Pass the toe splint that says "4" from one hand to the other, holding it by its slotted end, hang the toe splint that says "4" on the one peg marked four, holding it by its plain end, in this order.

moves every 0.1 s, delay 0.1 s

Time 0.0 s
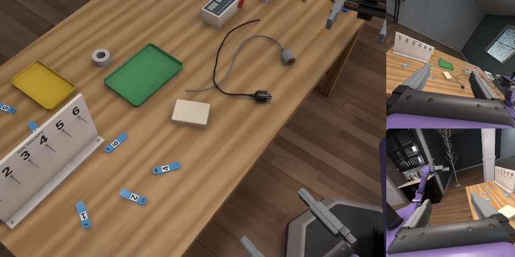C557 R582639395449507414415510552094e664695467 L528632296446512583577466555094e601683207

hold
B505500494
B516500480
B527499465
L495502503 B530499460
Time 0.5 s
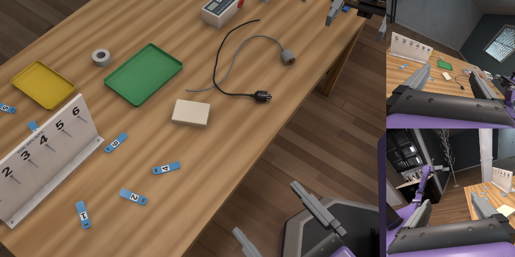C557 R581639398446507416417510555094e665695468 L524631301449512585579467552094e595683209

R498501502 B523499470
hold
hold
hold
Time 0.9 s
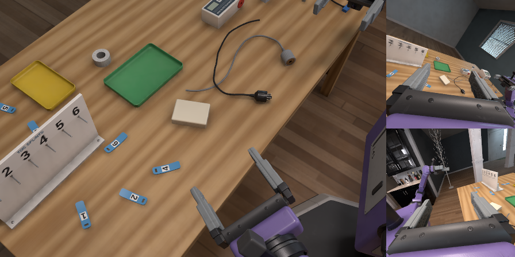C557 R577640406440507420421511561094e667695468 L512632313456513589582466546094e575683217

L500500499
hold
hold
hold
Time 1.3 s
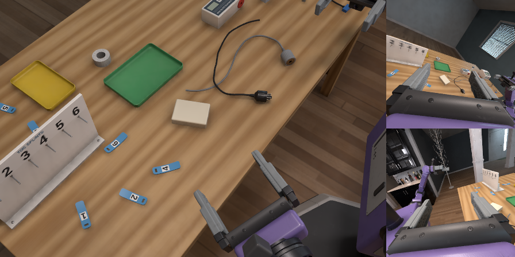C557 R578639406440507420421510560094e667695468 L513632312455513589582466546094e576683216

hold
hold
hold
hold
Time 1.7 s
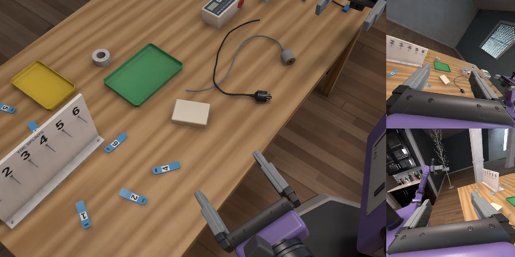C557 R578639405440507420421510560094e667695468 L513632312455512589582467546094e576683216

R494504497501501499470
R486509493502502498500
R474517487504505496500
R465523481505506494500
R457528478506508493500
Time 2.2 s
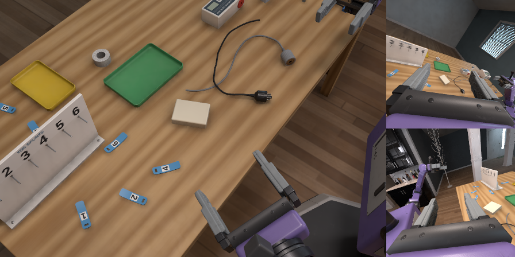C557 R573642403438510422423511563064e666692469 L513632312455512589582467546094e576683216

R454530477507508492500
R453531476507509492500
R453531476507509492500
R454531476507509492500
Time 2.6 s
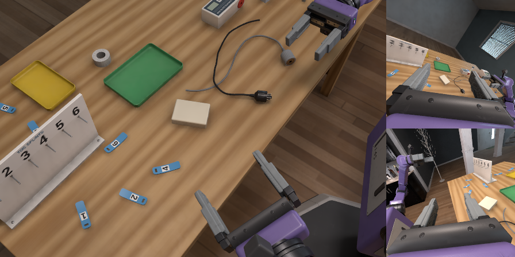C557 R556653394433524430431512571064e656680472 L513632312455512589582467546094e576683216

R454531477507509492500
R454530477507509493500
R453530477507510493500
R454530477507510493500
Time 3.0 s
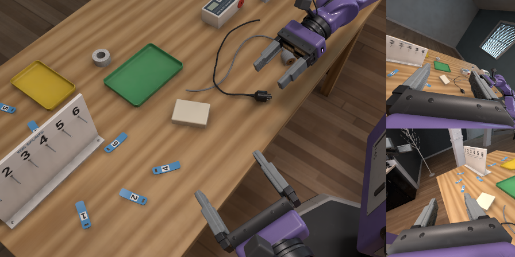C557 R537666384428538442441512580064e636661469 L513632312455512589582467546094e576683216

R454531477507509492500
R454530477507509492500
R454530478507509492500
R454530477507509493500
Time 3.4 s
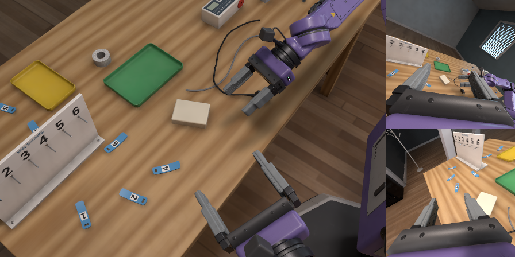C557 R519678375427551454452510587064e617647457 L513632312455512589582467546094e576683216

R454530478507509493500
R454530477507509493500
R455530478507509493500
R456529478507509493500
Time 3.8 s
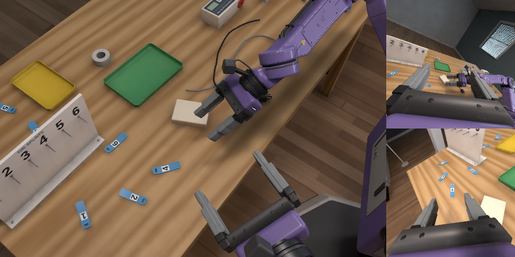C557 R504688367428561466461506592064e603642444 L513632312455512589582467546094e576683216

R460526480507509493500
R469520484505507495500
R478513489503505497500
R488506495
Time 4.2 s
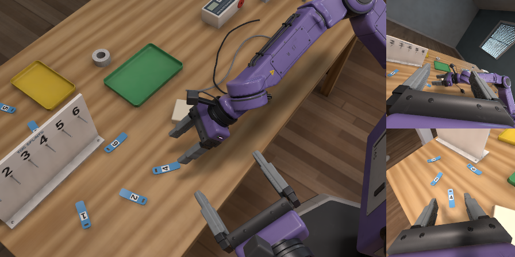C557 R489698359431570479471501596064e588644427 L513632312455512589582466546094e576683216

R495502499501501500500
hold
hold
hold
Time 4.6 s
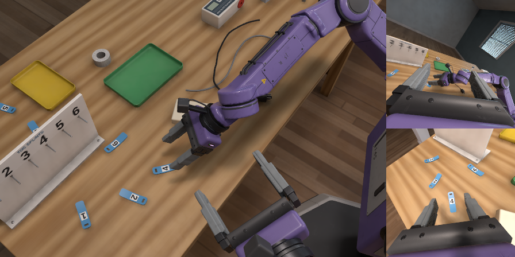C557 R486700358432571481473500596064e585645423 L513632312455512589582466546094e576683216

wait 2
R497504499500500500484
R492509497
R484516495
R479521493500499500500
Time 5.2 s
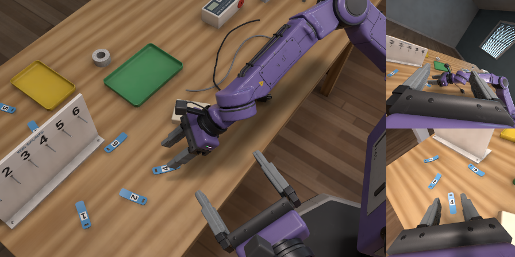C557 R484702357432571481473500596048e584646422 L513632312455512589582467546094e576683216

R477524492
R480523493
R485518495
R491514497
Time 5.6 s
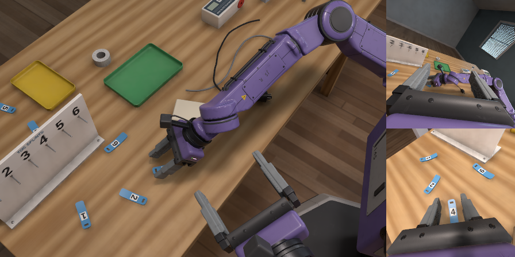C557 R476712354432571481473500596048e577655416 L513632312455512589582466546094e576683216

R495509499
R498506499
R499503500
hold
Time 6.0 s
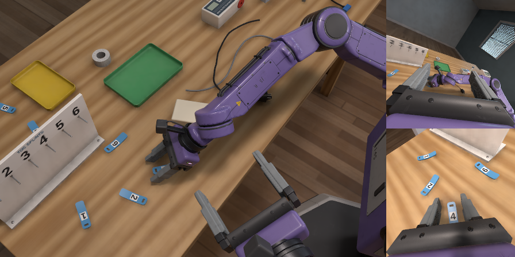C557 R474714354432571481472500596048e576657415 L513632312455512589582467546094e576683216

hold
R500500500499500500460
R500500500500500500460
R500500500500500500466
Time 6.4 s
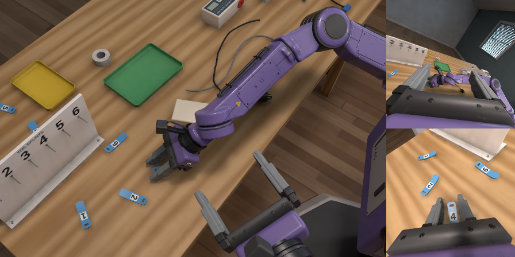C557 R474714354432571480472500596020e576657415 L513632312455512589582466546094e576683216

hold
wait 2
R502495500 L500501501
R503490499499499499500 L500502501501500499460
R506480498498498499500 L500503502502501498460
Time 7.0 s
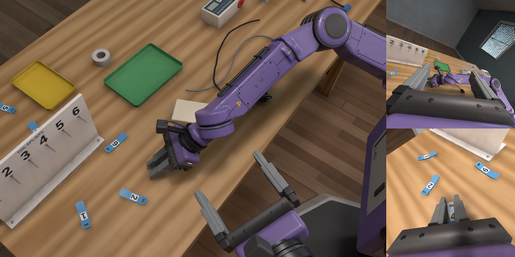C557 R475713354432571480472500596019e576656416 L513632312455512589582466546083e576683216

R508471497496497500500 L501505503503501498465
R511463496495496500500 L500506505503501498500
R513459494494496500500 L501508505503501497500
R513460492493494499500 L500508505504502496500
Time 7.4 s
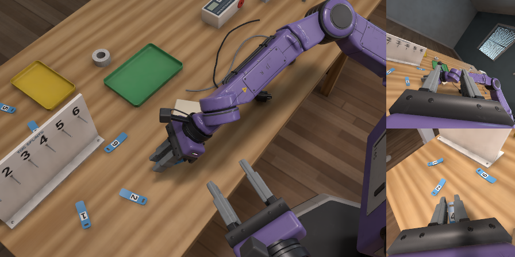C557 R478702352433570474469505595019e578654419 L513634313457510590582463544048e576685216

R512463490491492499500 L500508505504502496500
R510468488488490498500 L500508505504502497500
R509471487485489499500 L500509506504501497500
R509473486484488499500 L500508506504501497500
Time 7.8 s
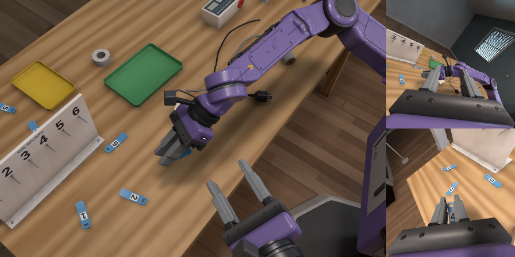C557 R482689348438567459459518590019e581652424 L513637315459508591581457540048e577686216

R509475485483487499500 L500508505504502496500
R509475485483486499500 L500508505504502496500
R509475485483486499500 L500509505504502497500
R510474486483487499500 L500508506503501497500
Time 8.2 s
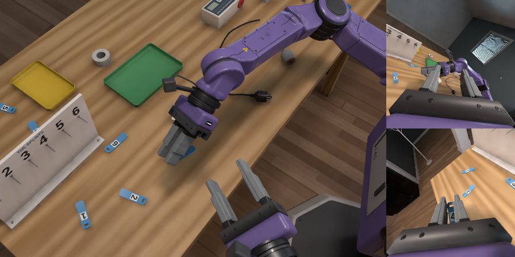C557 R486678342450554433444538573019e579662430 L513641317462504592579450535048e578689215

R510474486483487499500 L500507505504501497500
R510473486483487499500 L500508505504501496500
R510474485483486499500 L500509505504502496500
R511474485483486499500 L500508505504502497500
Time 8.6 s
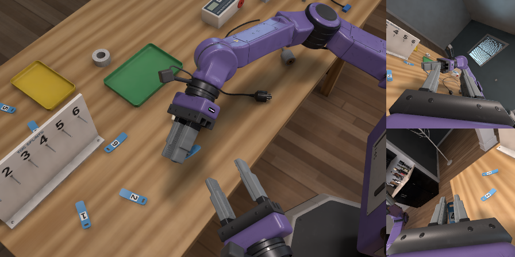C557 R490669337461541417435552556019e577668431 L513643319463501593578445532048e578690215

R511474487483487499500 L500508505504502497500
R511473487483487498500 L500508505504501497500
R510473488483487498500 L500508505504501496500
R511473487483487499500 L500508505504502496500
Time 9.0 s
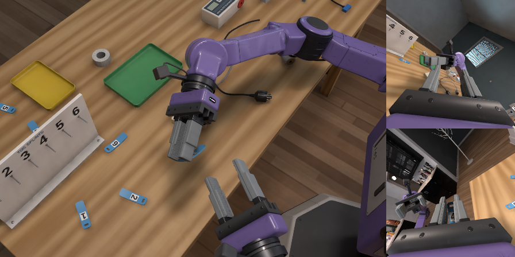C557 R494659332478522405429563531019e574675427 L513646321465498594576441527048e579691215

R511473488483487499500 L500508505504502497500
R511473488483487499500 L500508505503502497500
R511473489483487499500 L500508505503501497500
R510476490484488499500 L500507505503501497500
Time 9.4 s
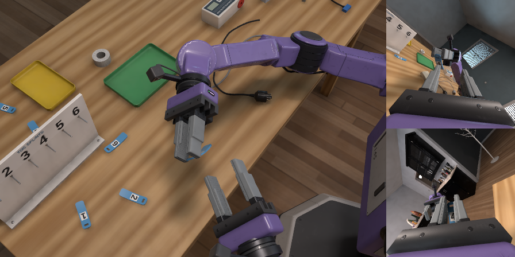C557 R498647327497498400427568501019e570680417 L513650323467495594573435522048e579692215

R508479492487490499500 L500506504503501497500
R506484494490492499500 L501504503503501498500
R504489496493495499500 L501503502
R503494498
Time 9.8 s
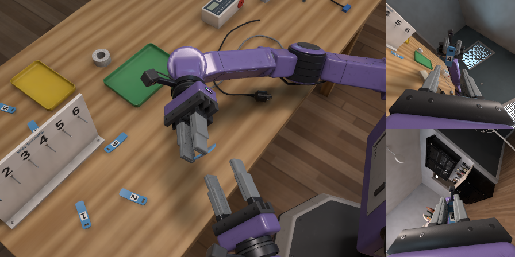C557 R501641325507484402428568484019e569680411 L513652324468492594572433519048e579693215

hold
hold
R500500500
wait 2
L498500505
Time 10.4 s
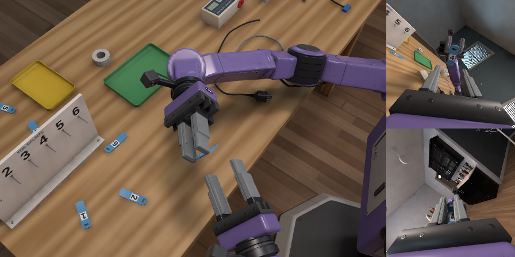C557 R501640325508482402429568482019e569680409 L513652324468492594572433519048e579693215

L497500510
L495500518
L494500523
L493499523
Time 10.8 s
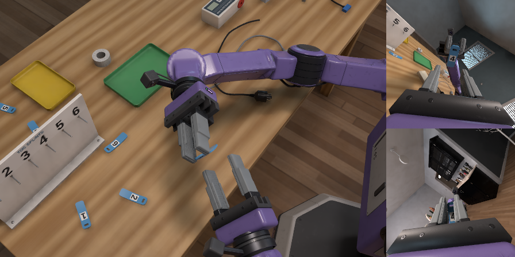C557 R501640325508482402429568482019e569680409 L512652329468492594572433518048e576688216

L493498519
L494498513
L496499508
hold
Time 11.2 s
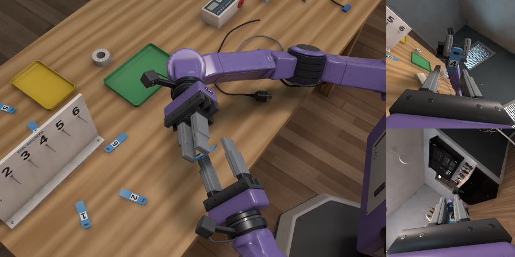C557 R501640325508482402429568482019e569680409 L509652335468492595572433519048e572682218

hold
L500499500499500500500
L500499500499500500460
L500499500500500500460
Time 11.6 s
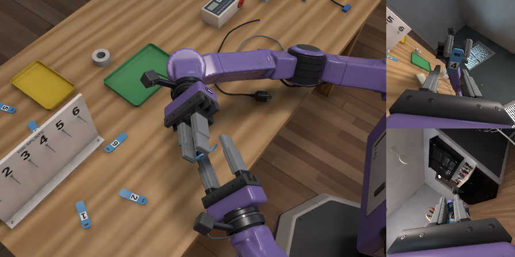C557 R501640325508482402429568482019e569680409 L509651336468492594572433519048e571681218

L501500500500500500460
hold
hold
hold
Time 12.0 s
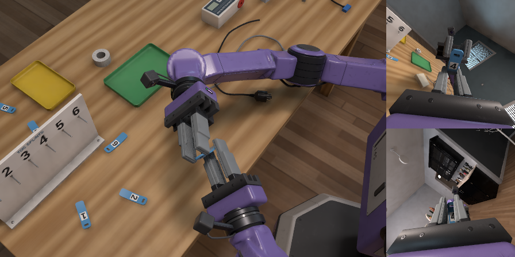C557 R501640325508482402429568482019e569680409 L509651336468493594572433519019e571681218

hold
hold
R500500500500500500521
hold
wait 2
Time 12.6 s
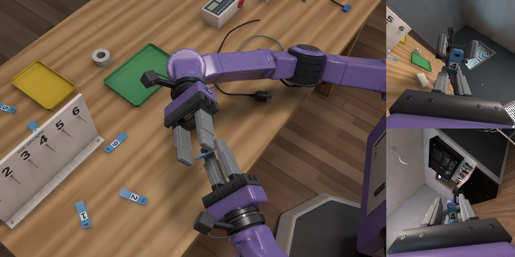C557 R501640325508482402429568482040e569680409 L509651336468493595572433519019e571681218

R500500503
R500501508
R499502514500500501540 L498500500
R498503521500500501540 L496502501499499500500
R498503523500500500540 L489506503497498501500
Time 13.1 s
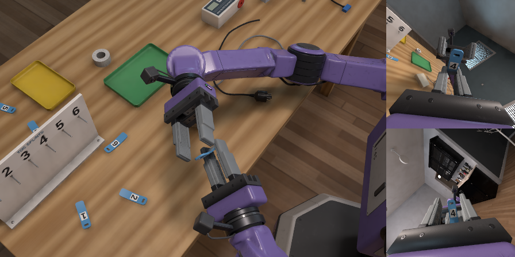C557 R501641328508482402428567482060e569681411 L509651336468493595572433519019e571681218

R499503522500500500519 L480510504494497502500
R500502516 L469516506490496503500
R500502509 L458522507486495504500
R500501503 L451526508484493505500
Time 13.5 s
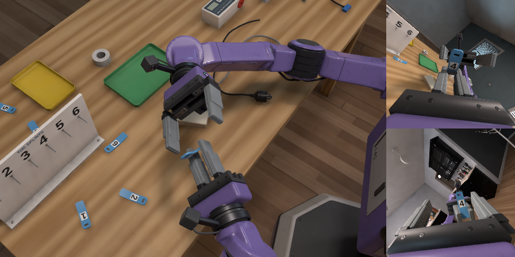C557 R500642336508482402428567482094e569682415 L500656338465501594573437528019e569677220

L447528508483492505500
L444529507482492505500
R502499498 L443528509481492505500
L444529508482492506500
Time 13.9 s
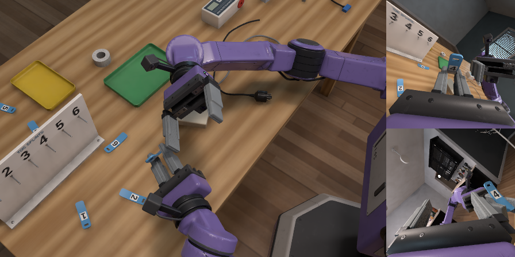C557 R500642336508483402428567482094e570682416 L480666341456518588573451547019e560667228

L445528507482492506500
L445528506482492506500
L445527506482492506500
L445527507482492506500
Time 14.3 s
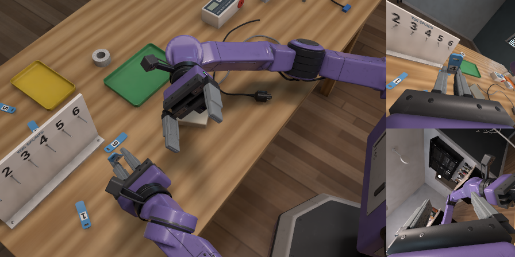C557 R500642336508483402428567482094e569682416 L459677343447535577571469563019e551658241

L445527506482491506500
L448524506483492506500
L453521505485493505500
L463517504488494504500
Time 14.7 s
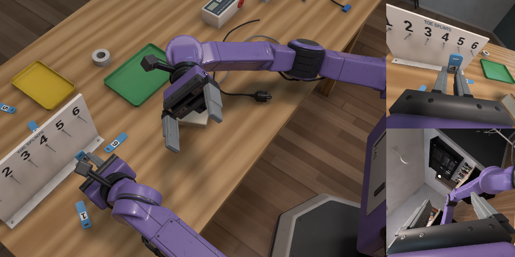C557 R500642336508482402428567482094e569682416 L439687346437547563566489574019e542655259

L473512502492495503500
L484507501495497503500
hold
hold
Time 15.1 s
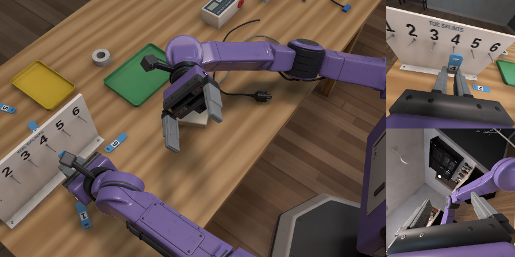C557 R500642336508482402428567482094e569682416 L430691347433550554563499578019e537657271

hold
hold
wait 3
L497504501497500497500
L495510504495501494500
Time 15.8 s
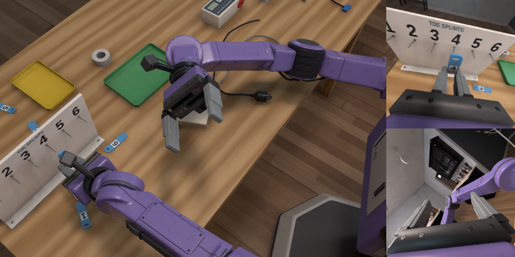C557 R500642336508482402428567482094e569682416 L430691347432550554562500578019e537657272

L493516507493501491500
L492518507492501491500
L493514507494501494500
L494508506
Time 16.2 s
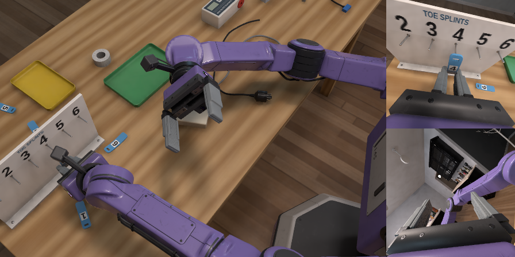C557 R500642336508482402428567482094e569682416 L427696348438561550563500577019e534661279

L494503505499500499500
L493501505
L492500506
L491501507
